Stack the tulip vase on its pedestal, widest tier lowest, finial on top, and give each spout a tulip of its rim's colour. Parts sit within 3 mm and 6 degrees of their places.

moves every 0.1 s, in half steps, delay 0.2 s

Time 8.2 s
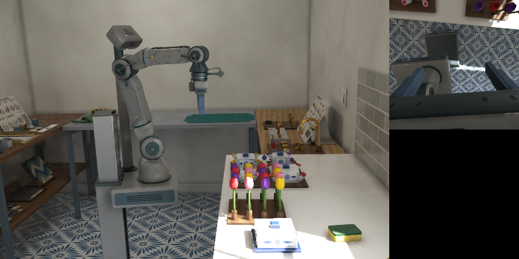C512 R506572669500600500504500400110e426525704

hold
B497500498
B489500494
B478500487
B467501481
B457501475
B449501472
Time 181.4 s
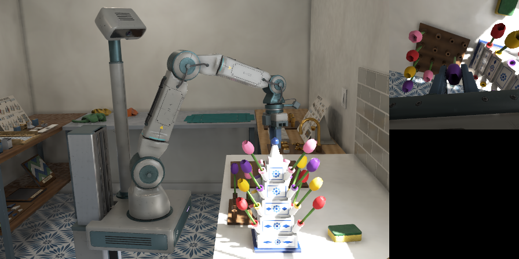C512 R575598616499599487526487404025e494519599

R554454420478516518500
R549460430482514513500
R536474448487510510500
R517496466491506505500
R503508482
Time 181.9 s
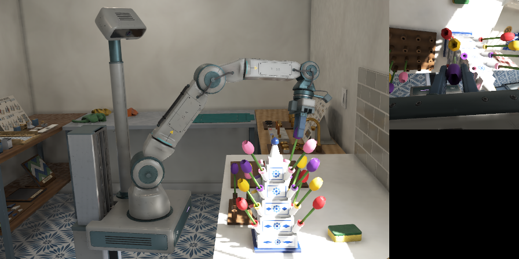C512 R589584595479593468514471405024e515532600

hold
hold
hold
hold
R491512494
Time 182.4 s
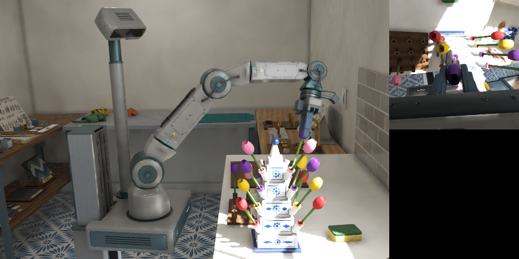C512 R591583591476591465512468406024e519535600

R485526488501502502500
R481534484
R481540484
R483534487
R487524489
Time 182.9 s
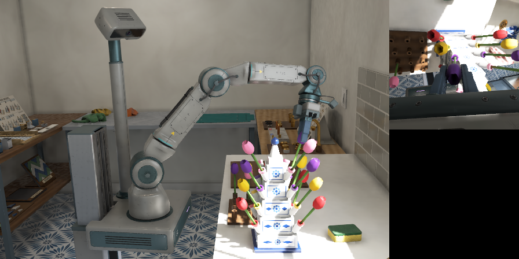C512 R589588588475591466512468406024e516533599

R493514493
hold
R500500500
hold
R500500500500500500520
hold
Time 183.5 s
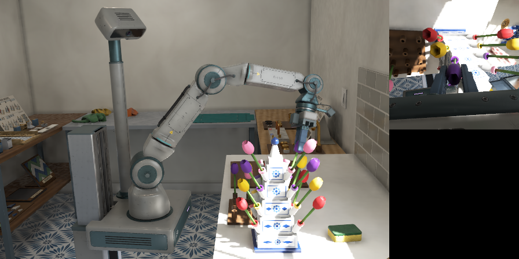C512 R586594586475591466512468406024e514531598

hold
hold
R501496502
R504478507
R508460514
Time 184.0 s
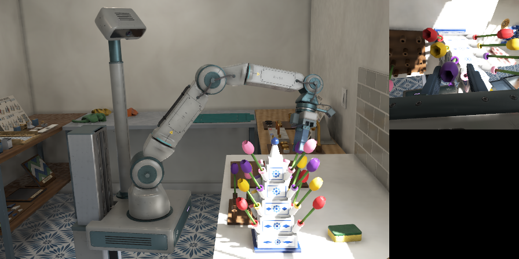C512 R586594586475591466512468406044e514531598

R509452518
R505458523502498499500
R489474535506494494500
R469490549510492489500
R450510564515488482500
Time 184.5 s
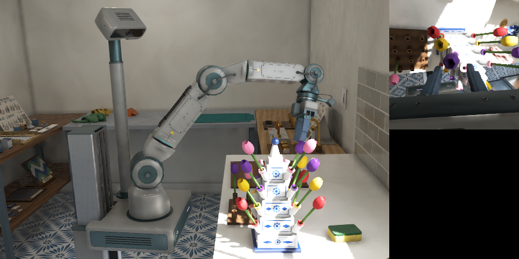C512 R588585590476591466512469406044e515532599

R439528573519486477500
R436538572522484475500
R439542568523482476500
R442544566523484476500
R443548563522484475500
